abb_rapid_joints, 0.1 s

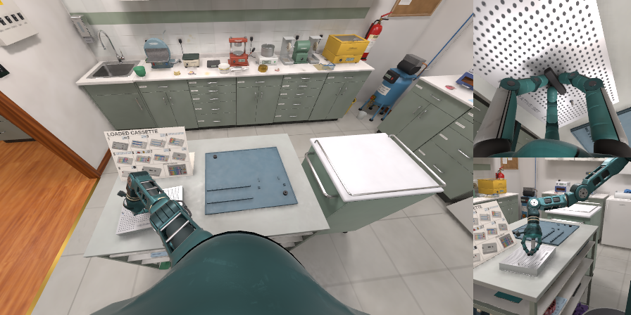R joints -50 44 39 36 -77 91, 392 445 54, 10 -2 -100, 66 -75 8, 18, tips 0 -17 150, 19 11 152, -12 7 149. Torso joints 799. Base. Camera 107 3 828, 63 2 -78, 3 -100 0
MoveAbsJ [-49.7,44.5,38.9,35.6,-77.3,90.7], vmax, fine, tool0;
g_MoveTo 18.1;
Set_thumb [0.0,-16.7,149.9];
Set_index [18.6,10.8,152.3];
Set_middle [-11.9,6.9,149.1];
Set_torso [799.2];
Set_base [0.0,0.0,0.0];

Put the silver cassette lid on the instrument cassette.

MoveAbsJ [-49.7,44.6,38.6,35.6,-77.2,90.7], vmax, fine, tool0;
g_MoveTo 37.5;
Set_thumb [0.0,-28.4,153.2];
Set_index [21.4,12.6,152.4];
Set_middle [-23.8,13.5,153.3];
